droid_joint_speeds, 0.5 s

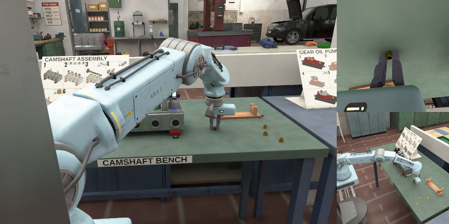R joints 36 71 10 43 -32 77 -39, 660 -377 17, 1 0 -100, 18 98 1, 12. Torso joints 502. Base. Camera -208 -170 395, 94 -4 -34, -5 -100 -2

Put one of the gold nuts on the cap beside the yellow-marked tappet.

[-0.01, -0.08, -0.01, 0.03, -0.01, 0.06, -0.04, 0.90, 0.000, 0.000, 0.000, 0.000]
